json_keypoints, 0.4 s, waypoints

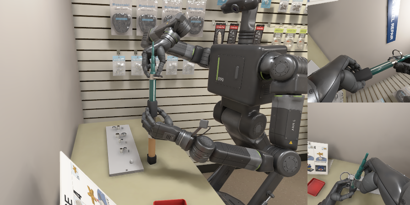R 461 22 1167, 15 38 -91, 94 -35 1, 7, tips 16 33 123, 16 64 125, 7 45 63, -10 43 56, -22 41 51. L 466 31 1031, 3 -91 40, -100 -3 -1, 28, tips 15 -23 125, 21 -65 126, 4 -66 125, -12 -65 122, -28 -61 109. Base. Camera 750 646 1285, -40 -86 -31, -91 42 2
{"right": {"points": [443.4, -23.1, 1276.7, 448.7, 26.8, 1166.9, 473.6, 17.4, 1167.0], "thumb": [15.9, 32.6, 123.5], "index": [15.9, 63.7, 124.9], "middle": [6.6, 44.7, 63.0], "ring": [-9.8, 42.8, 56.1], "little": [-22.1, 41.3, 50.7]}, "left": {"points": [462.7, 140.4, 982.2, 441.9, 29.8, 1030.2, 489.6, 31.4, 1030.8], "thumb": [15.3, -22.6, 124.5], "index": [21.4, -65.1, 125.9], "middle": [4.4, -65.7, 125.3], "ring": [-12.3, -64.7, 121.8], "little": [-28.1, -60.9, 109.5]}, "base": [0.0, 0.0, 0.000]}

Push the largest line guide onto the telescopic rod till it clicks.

{"right": {"points": [445.5, -22.0, 1272.0, 452.6, 26.1, 1161.8, 471.3, 19.0, 1161.8], "thumb": [20.2, 67.9, 105.7], "index": [22.8, 26.5, 104.9], "middle": [6.5, 44.8, 63.3], "ring": [-9.9, 43.0, 55.9], "little": [-21.8, 41.3, 50.6]}, "left": {"points": [462.3, 140.8, 981.5, 449.0, 30.4, 1029.6, 481.8, 31.5, 1030.0], "thumb": [14.6, -44.6, 118.5], "index": [20.0, -50.1, 121.0], "middle": [4.4, -60.6, 124.3], "ring": [-12.5, -62.5, 120.9], "little": [-27.1, -60.9, 109.5]}}
